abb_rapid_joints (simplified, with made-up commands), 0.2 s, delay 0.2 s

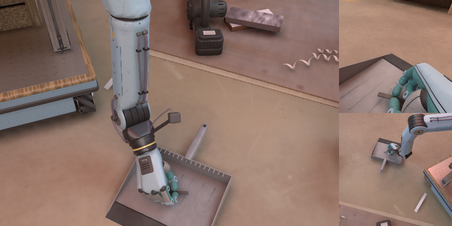R joints -66 87 -7 96 52 -45 50, 707 383 13, 26 44 -86, 91 -42 6, 0, tips 18 35 106, 19 53 109, 6 44 68, -10 41 61, -22 40 56. Torso joints 108. Camera 1106 217 783, -64 24 -73, 35 94 0
MoveAbsJ [-66.1,86.7,-7.1,96.0,52.2,-45.0,50.4], v10, fine, tool0;
g_MoveTo 0.0;
Set_thumb [17.8,34.6,106.4];
Set_index [19.4,52.7,108.5];
Set_middle [6.4,43.7,68.4];
Set_ring [-9.8,41.1,61.5];
Set_little [-21.6,39.9,55.6];
Set_torso [107.8];

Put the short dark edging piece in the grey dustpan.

MoveAbsJ [-66.0,87.7,-7.0,94.9,52.4,-45.0,50.2], v30, fine, tool0;
Set_thumb [17.9,36.6,105.2];
Set_index [19.2,49.4,107.0];
Set_middle [6.4,43.7,68.5];
Set_ring [-9.9,41.1,61.5];
Set_little [-21.0,39.7,55.0];
